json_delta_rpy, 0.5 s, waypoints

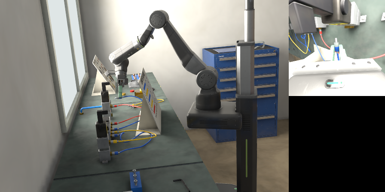R 583 65 141, -6 51 -86, 37 -79 -50, 14. Base. Camera -164 1883 678, 30 -92 -27, -95 -29 -8

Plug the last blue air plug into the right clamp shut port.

{"arm": {"position": {"x": 11.6, "y": -10.6, "z": -104.9}, "rotation": {"roll": 2.2, "pitch": 0.3, "yaw": -3.7}, "grip": 0.00}, "base": {"forward": 0.1, "left": 0.0, "turn_left": 0.0}}
